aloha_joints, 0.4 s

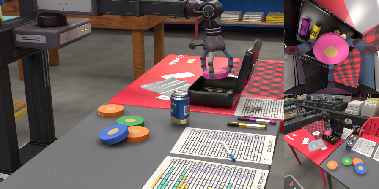R joints 9 185 185 0 -85 -97, 869 -138 831, 8 -2 -100, 4 100 -2, 90, tips 0 -54 147, 46 25 147, -46 25 147. Torso joints 597. Camera 1248 -1955 1354, -34 89 -32, 94 35 -3
[0.165, 0.185, 0.185, -0.007, -1.490, -1.700, 0.63, 0.000, -0.054, 0.147, 0.046, 0.025, 0.147, -0.046, 0.025, 0.147, 0.597]

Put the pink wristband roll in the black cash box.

[0.148, 0.198, 0.198, 0.000, -1.571, -1.695, 0.53, 0.000, -0.046, 0.147, 0.029, 0.018, 0.145, -0.030, 0.019, 0.145, 0.596]
